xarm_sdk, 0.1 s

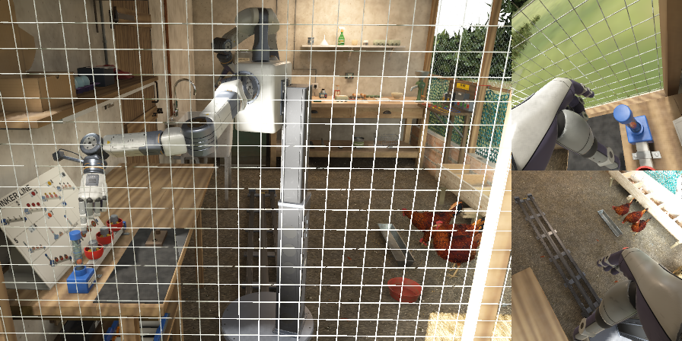R 299 -251 1350, 38 -8 -92, -61 -77 -18, 96, tips 15 -12 123, 21 106 124, 4 106 125, -13 107 122, -28 104 102. L 342 745 1065, 10 7 -99, 57 -82 0, 71, tips 15 11 123, 15 -105 124, 6 -44 74, -10 -40 65, -21 -40 59. Base. Camera -456 1618 1571, 29 -91 -31, -95 -31 1
right.set_servo_cartesian([298.9, -251.2, 1349.6, -168.8, -20.1, -41.9])
right.set_gripper_position(850)
right.move_thumb(15.0, -12.1, 123.1)
right.move_index(21.1, 105.6, 124.2)
right.move_middle(4.0, 106.3, 125.3)
right.move_ring(-12.5, 106.7, 121.6)
right.move_little(-28.1, 104.4, 102.2)
left.set_servo_cartesian([342.2, 744.7, 1065.3, 179.9, -6.9, 34.5])
left.set_gripper_position(627)
left.move_thumb(15.0, 11.4, 123.2)
left.move_index(15.3, -105.2, 123.7)
left.move_middle(6.3, -43.7, 73.6)
left.move_ring(-10.2, -40.3, 65.4)
left.move_little(-21.3, -39.6, 58.8)
base.move(0.0, 0.0, 0.0)

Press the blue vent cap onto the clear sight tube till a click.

right.set_servo_cartesian([299.9, -251.3, 1349.2, -168.9, -20.0, -41.9])
left.set_servo_cartesian([328.2, 731.8, 1066.6, 180.0, -11.6, 34.5])
left.set_gripper_position(629)
left.move_thumb(15.0, 12.1, 123.5)
left.move_index(15.4, -105.7, 123.6)
left.move_middle(6.3, -43.7, 73.5)
left.move_ring(-10.2, -40.3, 65.3)
left.move_little(-21.3, -38.6, 59.8)
base.move(0.0, -0.1, 0.0)
